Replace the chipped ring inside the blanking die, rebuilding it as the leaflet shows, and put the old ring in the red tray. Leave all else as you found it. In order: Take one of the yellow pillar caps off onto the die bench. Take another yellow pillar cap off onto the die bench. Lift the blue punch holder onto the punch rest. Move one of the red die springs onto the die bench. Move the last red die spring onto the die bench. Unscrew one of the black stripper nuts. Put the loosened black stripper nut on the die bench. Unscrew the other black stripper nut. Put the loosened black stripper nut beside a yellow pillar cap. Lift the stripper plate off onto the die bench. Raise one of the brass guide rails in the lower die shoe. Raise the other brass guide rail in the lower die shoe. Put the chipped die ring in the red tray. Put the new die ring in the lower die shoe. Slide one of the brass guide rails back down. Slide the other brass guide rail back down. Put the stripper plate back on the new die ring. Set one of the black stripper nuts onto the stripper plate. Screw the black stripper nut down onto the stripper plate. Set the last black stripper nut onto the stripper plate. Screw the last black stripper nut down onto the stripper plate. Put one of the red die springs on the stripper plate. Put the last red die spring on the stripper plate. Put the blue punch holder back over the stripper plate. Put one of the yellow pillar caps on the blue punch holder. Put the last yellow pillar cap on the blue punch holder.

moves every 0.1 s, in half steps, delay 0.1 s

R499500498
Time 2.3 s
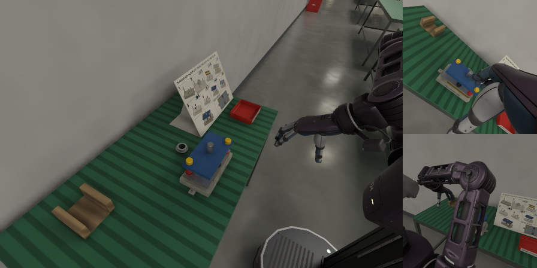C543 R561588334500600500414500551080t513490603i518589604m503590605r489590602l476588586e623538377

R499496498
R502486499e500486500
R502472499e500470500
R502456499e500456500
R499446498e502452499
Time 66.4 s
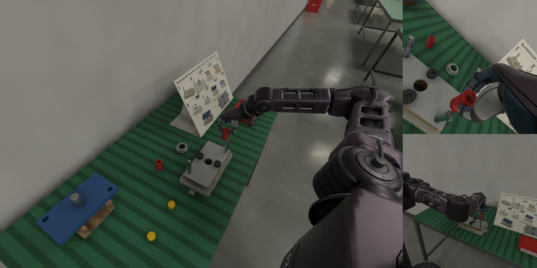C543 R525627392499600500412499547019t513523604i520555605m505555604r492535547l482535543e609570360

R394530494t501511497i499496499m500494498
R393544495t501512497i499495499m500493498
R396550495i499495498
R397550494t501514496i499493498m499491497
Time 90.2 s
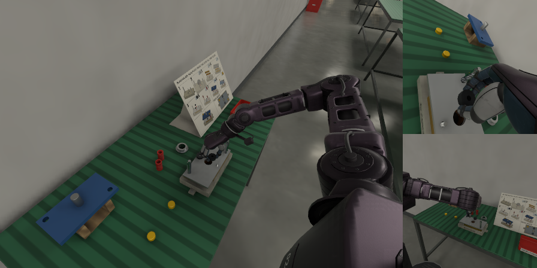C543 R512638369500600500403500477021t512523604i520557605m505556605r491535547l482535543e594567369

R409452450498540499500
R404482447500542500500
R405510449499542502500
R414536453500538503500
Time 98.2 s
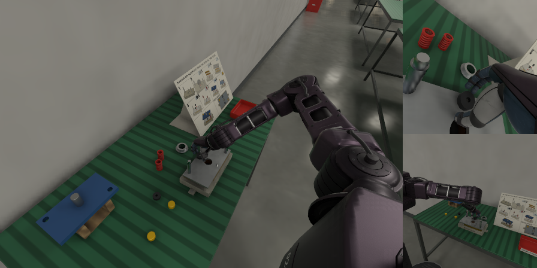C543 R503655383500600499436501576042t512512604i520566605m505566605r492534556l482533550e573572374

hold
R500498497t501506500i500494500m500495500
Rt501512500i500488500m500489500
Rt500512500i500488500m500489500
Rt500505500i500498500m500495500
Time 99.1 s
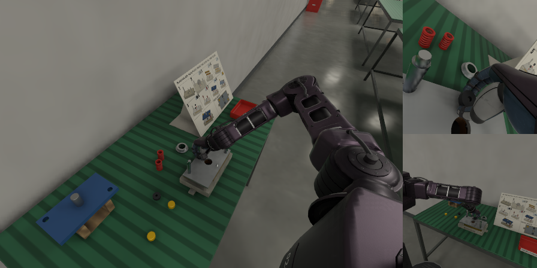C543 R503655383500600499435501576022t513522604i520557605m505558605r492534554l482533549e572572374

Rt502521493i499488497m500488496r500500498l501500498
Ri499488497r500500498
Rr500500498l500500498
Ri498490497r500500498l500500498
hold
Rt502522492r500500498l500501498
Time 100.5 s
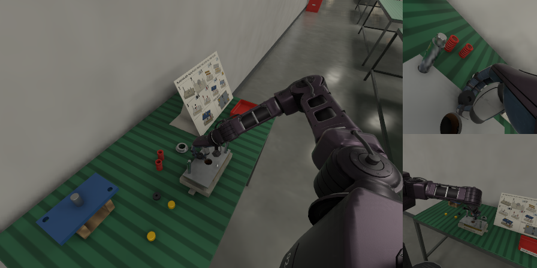C543 R503655383500600500409501541021t515522604i520556605m505556605r492535548l482535543e577571374

R500498497500446500500
R498498499500452500500
R498498499502456501500
R498500499502454501500t499521492r499501499e497516497
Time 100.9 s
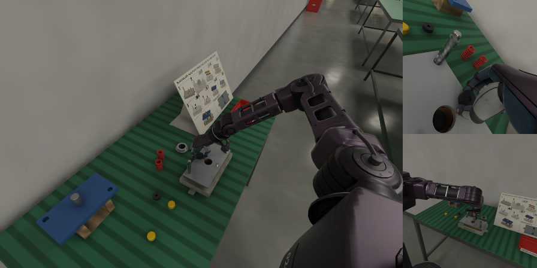C543 R503655383501600499400501507021t515522604i520556605m505556605r492535547l482535543e577570374

R498500499500448500500
R498498499500450500500
R497498497500456500500t497521493
R497498497500470500500
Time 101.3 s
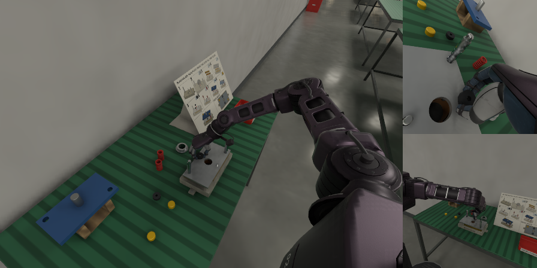C543 R503655383500600500403500475021t515522604i520556605m506556604r491536547l482535543e576573374

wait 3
Rt498514496i499494498m499494498
Rt500502500i500499500m500499500
Rt500498500i500502500m500502500
Rt500497500i500504500m501504500
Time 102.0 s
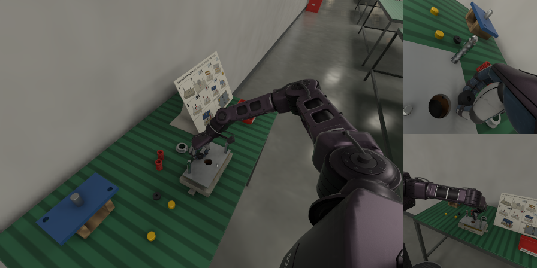C543 R503655383500600500406500466022t515521604i520556605m505557605r491536547l482535543e574574374

R500500497t499494500i500507500m500507500r500499501l500500501
Rt498494500i500506500m500505500l500500502
Rt498496500i500503500r500498505l500499503
Rt498499500r500499504l501498505
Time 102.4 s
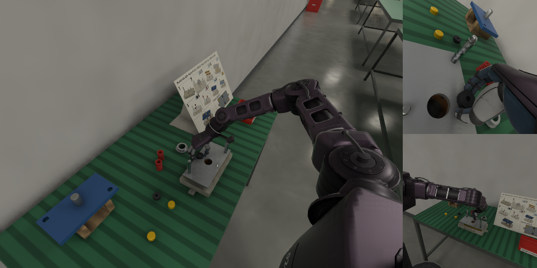C543 R502655383500600500406500466035t515515604i520563605m506563605r491535548l481535544e574574374

R495498493t499494500i500507500m500507500
R480496489r500500502l500500502
R469494490l500500501
R470496502r500500502l500500501
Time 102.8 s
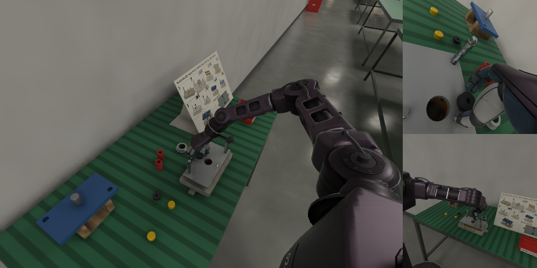C543 R501655383500600500406500466045t513510605i520569605m506568605r491534552l482533548e573574374

R474496510
R472498509t498505500r500500502
R469498500t497507500
R470498489t498509500
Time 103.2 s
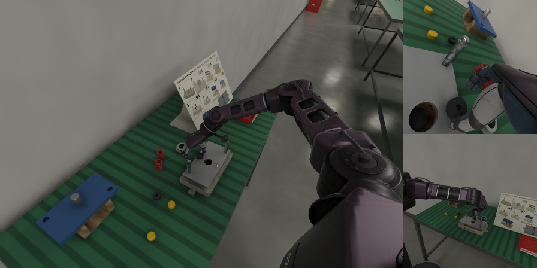C543 R496655384501600500406500466056t514501604i520570605m506570605r491534554l481533549e569575374

R475498480t500511500
R486498470t503511500
R496496466t506510501
R509498466t508506501
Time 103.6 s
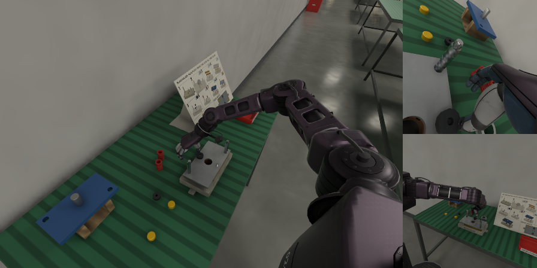C543 R492655382501600500406500466049t506508603i520570605m506570605r491534555l482533549e566575375

R521500474t509501501
R528500484t508497501
R531500497t506494500
R529500508t503492500
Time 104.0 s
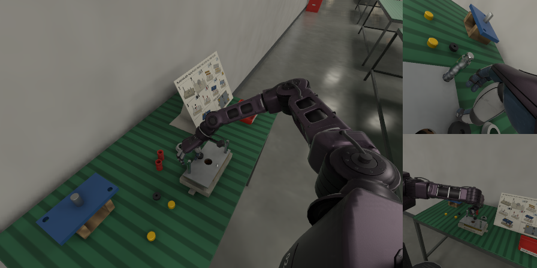C543 R494654377500600500406500466040t514518604i520570605m506570605r491534555l482533549e569574375

R525500517t500490500
R517500524t497488500
R506500528t494489500
R493500528t492491500
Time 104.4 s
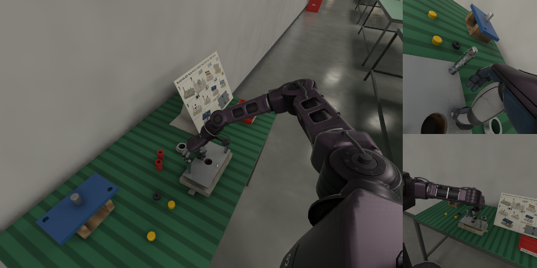C543 R498654379501600500406500466046t521511604i520570605m506570605r491534555l482533549e572574374

R481500520t491496500
R473498511t490500500e469500503
R470498502t491504500
R471498492t494507500
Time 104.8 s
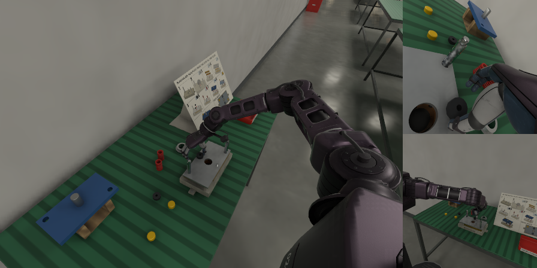C543 R496655384501600499406500466058t514500604i520570605m506570605r491534555l482533549e569575374

R475498480t498508500
R484498472t501509501
R497498469t505509501
R511498468t508508501
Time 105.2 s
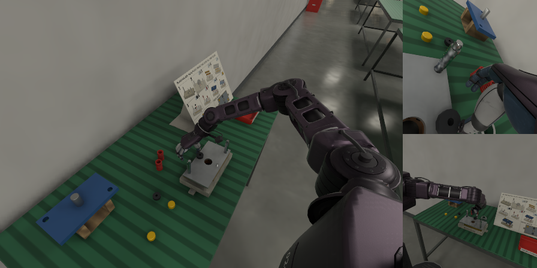C543 R492655382500600500406500466054t504504603i520570605m506570605r491534555l482533549e565575375

R520500472t511505501
R529500483t511500501
R533502494t510495501
R532502508t507491501
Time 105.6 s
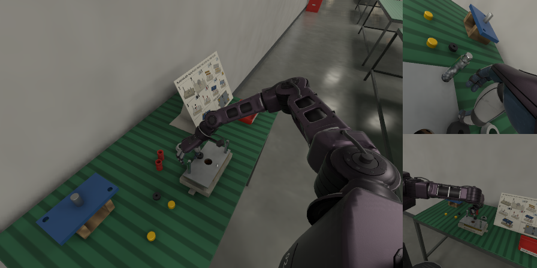C543 R493654377500600500406500466039t510518604i520570605m506570605r491534555l482533549e568573375

R527502517t503488501
R517500527t499487500
R504500527t495489500
R490498525t493492499
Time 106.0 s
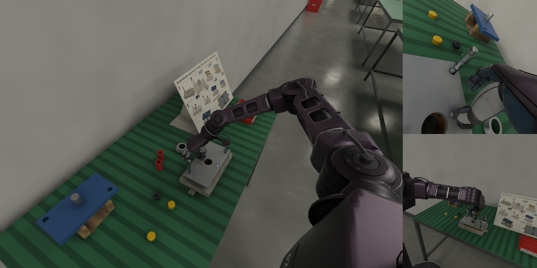C543 R499655379501600500406500466047t521510605i520570605m506570605r491534555l482533549e572574374

R481498520t492496499
R474498513t491501500
R470498502t491504500
R470498489t493507500
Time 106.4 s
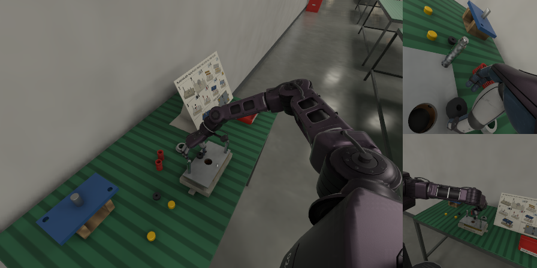C543 R496655384501600499406500466058t516499604i520570605m506570605r491534555l482533549e569575375

R475498480t497509500
R484498472t501509500
R498498468t505509501
R511498468t508508501
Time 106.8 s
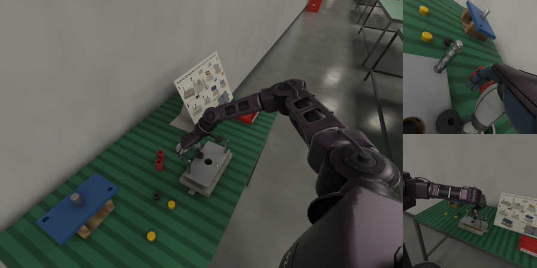C543 R492655382500600500406500466053t504504603i520570605m506570605r491534555l482533549e566575375

R521498474t510504501
R529500483t511499501
R530502491t510494501
Rt507491501
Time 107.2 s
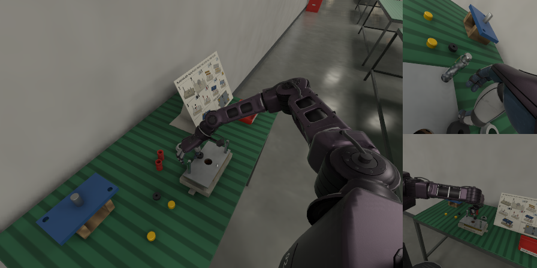C543 R493654377500600500406500466039t510518603i520570605m506570605r491534555l482533549e568574375

Rt503489501
Rt500489501
Rt497491500
R501498498t496494500
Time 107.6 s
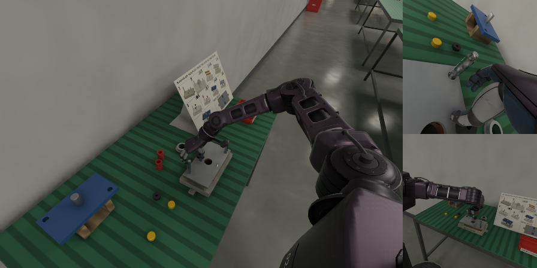C543 R496654377501600500406500466049t518509605i520570605m506570605r491534555l482533549e571574374

R507498503t495497499
R516498513
R514498521t495500499
R507500526t494500500
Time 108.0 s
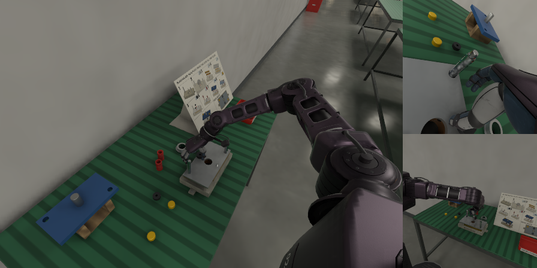C543 R498654378500600500406500466052t517505604i520570605m506570605r491534555l482533549e572574374

R495500525t493501500
R485498521t493502500e480500502
R476498514t494505500e472502503
R471498504t497505500e473502501
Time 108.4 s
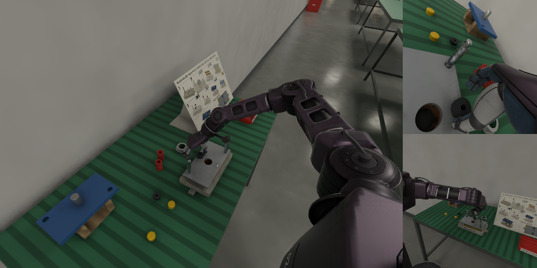C543 R498654383500600500406500466054t511503604i520570605m506570605r491534555l482533549e571574374

R472500493t499506500e476504501
R477498484t502505500
R483498476t504506501
R493498471t505504501
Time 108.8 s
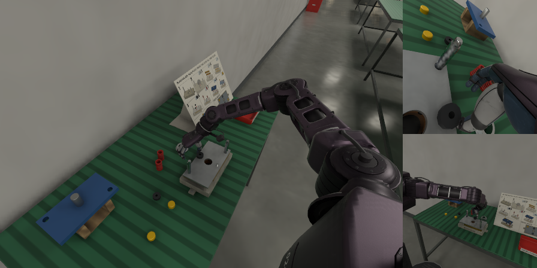C543 R493654383500600500406500466050t507507604i520570605m506570605r491534555l482533549e566575375

R505498468t507503501
R517500470t507500500
R526500480t506497500
R530500491t504494500
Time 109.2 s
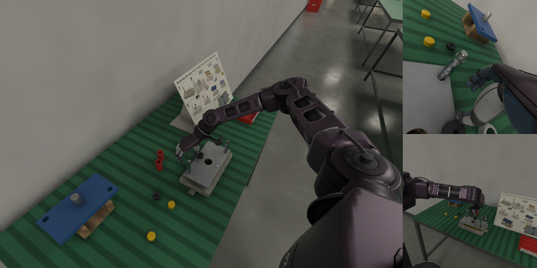C543 R492654378500600500406500466042t512515604i520570605m506570605r491534555l482533549e567574375

R530500504t502492500
R527502514t498491500
R516500521t496492500
R507498526t495495500
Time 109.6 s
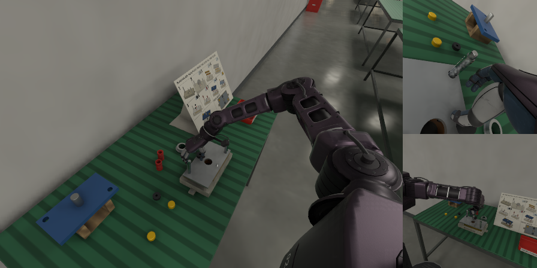C543 R498654378501600500406500466048t518509604i520570605m506570605r491534555l482533549e571573374

R497498523t494499500
R485498519t495502500
R477500512
R472500506t499505500
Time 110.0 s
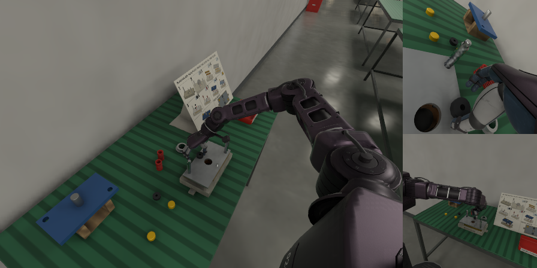C543 R498654383500600500406500466055t512502604i520570605m506570605r491534555l482533549e571574374

R474498494t501506500
R478498482t502506500
R485498475t503505501
R494500469t505504501e500492500
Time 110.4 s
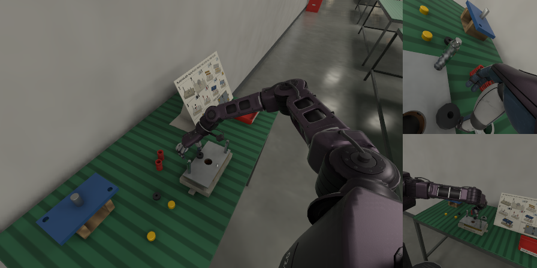C543 R492654383500600500406500466050t508507604i520570605m506570605r491534555l482533549e566575375

R507500469t506502501e507490501
R517500473t507499501e518490500
R526500480t506496500e527494499
R530500491t504493500e527496499
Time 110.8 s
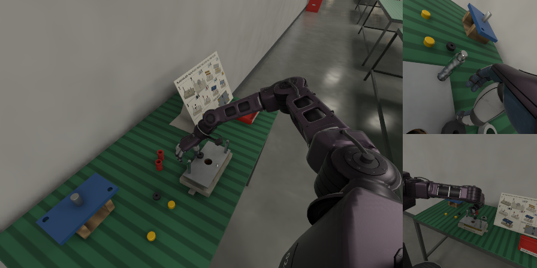C543 R492654378501600500406500466043t512515605i520570605m506570605r491534555l482533549e566573375

R532500502t501492500
R526500513t498492500
R516500521t496494500
R510500526t496501499i500496500m500497500l501499501
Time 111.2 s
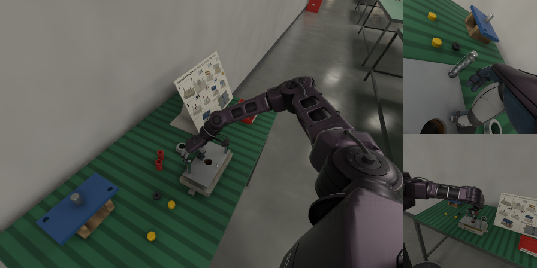C543 R498654378500600500406500466050t518508605i520570605m506570605r491534555l482533549e571573374

R514498521t496502499i500498500m500499500
R526500516t497511500i499496500m500497500l501500499
R524500509t499518499i499493500m500494499r500500497l500500498
R515500504t501526496i499487499m499487498l501500498
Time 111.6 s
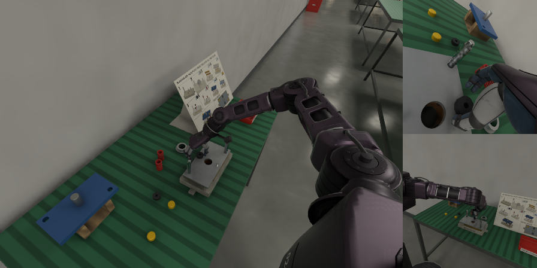C543 R501654382500600500406500466047t514508604i520568605m506568605r491534555l482533550e573573374

Rt499498500i500501500m500501501r500500501l500500501
Rt499490501r500500502
Rt499488501i501507500
Rt500495500m500502500r500500501
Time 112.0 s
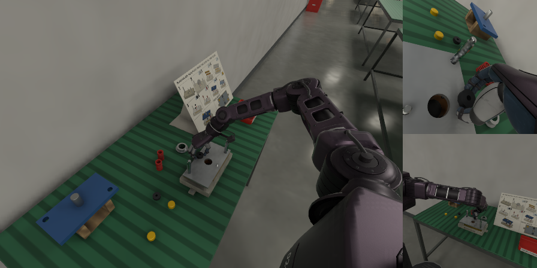C543 R503654383500600500406500466035t513516604i519564605m505565605r491534554l482533549e574573374

Rt500502500i500498500m500497500
Rt500508499m500497499
Rt500503500m500498500
Rt500507499i500497500m500497499
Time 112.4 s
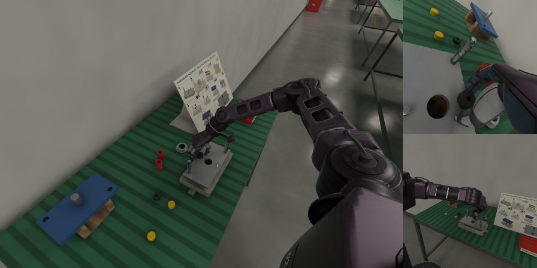C543 R503654383500600500406500466037t513514604i520565605m505564605r491534555l482533550e574573374

Rt500502500m500497500
Rt500510500i500489500m500489500
Rt500503500i500498500m500498500
Rt501511498i499495499m500496499r500500498l500500498
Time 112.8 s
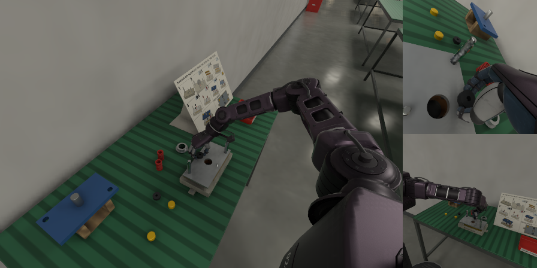C543 R503654383500600500406500466024t513521604i520558605m505558605r491534555l482533550e574573374

Rt502519494i499493498m499494497l501500498
Rt502521493i499491497m499491496r500500497
Rt502522493i499489497m500490497l501500498
R498494496i499488497r500500498
R498490496r500500498l500500498
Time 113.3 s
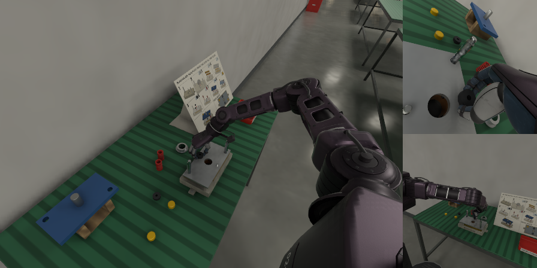C543 R503654383500600500406500466021t513523604i520558605m505556604r492534553l482533548e575573374

R498490496r500500498l500500498
Ri498490497r500500498
hold
Rr500501498l500501498
